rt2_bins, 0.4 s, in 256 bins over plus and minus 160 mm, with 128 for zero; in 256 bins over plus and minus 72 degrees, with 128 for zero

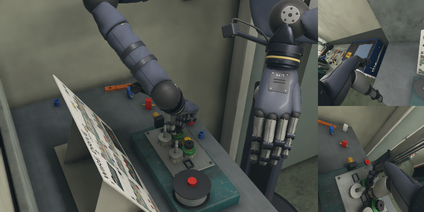R 225 -293 975, 0 0 -100, -97 25 0, 25, tips 16 26 125, 24 65 125, 6 66 125, -9 41 59, -21 40 54. L 502 -78 1239, 0 0 -100, -100 0 0, 96, tips 15 12 123, 21 -106 124, 4 -106 125, -13 -107 122, -28 -104 102. Camera 1074 -126 1739, -76 -20 -62, -26 97 0

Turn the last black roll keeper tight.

0 128 128 129 128 128 211 176 128 127 128 128 130 128 128 129 128 128 128 130 128 128 129 128 128 128 128 128 128 0 128 128 128 128 128 128 128 128 128 128 128 128 128 128 128
